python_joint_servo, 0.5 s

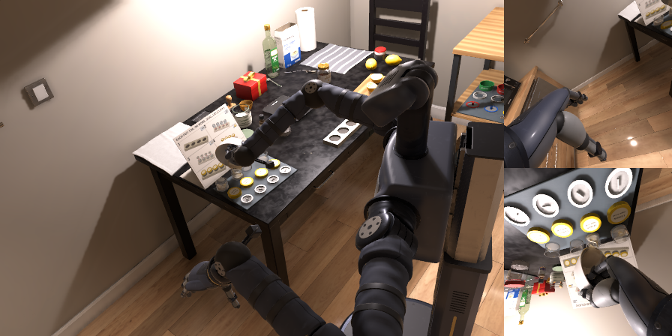R joints 98 21 -125 75 47 -83 -25, 682 -315 915, 31 -95 2, 49 14 -86, 0, tips 15 39 124, 21 54 124, 4 50 125, -12 49 122, -28 51 108. L joints 48 99 -32 122 93 -65 19, 431 400 1028, 0 0 -100, -99 17 0, 96, tips 15 12 123, 21 -106 124, 4 -106 125, -13 -107 122, -28 -104 102. Torso joints 619. Base. Camera -2 895 1875, 38 -69 -61, -92 -37 -15
right.servo_j([1.711, 0.372, -2.183, 1.316, 0.827, -1.447, -0.437])
right.gripper.move(0.000)
right.move_thumb(0.015, 0.039, 0.124)
right.move_index(0.021, 0.054, 0.124)
right.move_middle(0.004, 0.050, 0.125)
right.move_ring(-0.012, 0.049, 0.122)
right.move_little(-0.028, 0.051, 0.108)
left.servo_j([0.835, 1.732, -0.552, 2.121, 1.622, -1.140, 0.323])
left.gripper.move(0.096)
left.move_thumb(0.015, 0.012, 0.123)
left.move_index(0.021, -0.106, 0.124)
left.move_middle(0.004, -0.106, 0.125)
left.move_ring(-0.013, -0.107, 0.122)
left.move_little(-0.028, -0.104, 0.102)
torso.move(0.619)
base.move(0.000, 0.000, 0.000)

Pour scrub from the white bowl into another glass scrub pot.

right.servo_j([1.771, 0.701, -2.038, 1.418, 1.075, -1.050, -0.708])
right.move_thumb(0.011, 0.064, 0.112)
right.move_index(0.020, 0.043, 0.120)
right.move_middle(0.004, 0.044, 0.122)
right.move_ring(-0.011, 0.044, 0.119)
right.move_little(-0.028, 0.050, 0.108)
left.servo_j([0.835, 1.735, -0.554, 2.121, 1.625, -1.136, 0.321])
